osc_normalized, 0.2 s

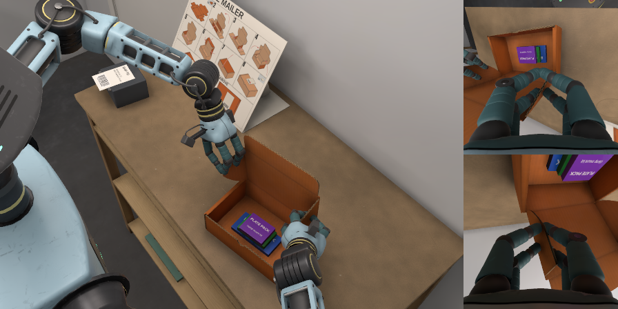R 527 -141 145, 65 49 -58, -42 87 26, 0, tips 19 -5 128, 19 8 131, -19 7 131, -19 -6 130. L 478 76 177, 1 -40 -92, -9 91 -40, 0, tips 20 4 129, 19 -6 130, -19 -6 130, -19 10 131. Base. Camera 83 -454 1018, 39 50 -77, 79 -61 0

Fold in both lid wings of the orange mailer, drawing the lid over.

[-0.020, 0.042, -0.015, 0.048, -0.093, -0.030, 1.00, 0.000, -0.006, 0.008, 0.000, 0.000, 0.000, 0.000, 0.000, 0.000, 0.000, 0.000, 0.000, -0.022, -0.022, -0.033, -0.032, -0.090, 0.069, 1.00, 0.000, 0.000, 0.000, 0.000, 0.000, 0.000, 0.000, 0.000, 0.000, 0.000, 0.000, 0.000, 0.000, 0.000, 0.000]
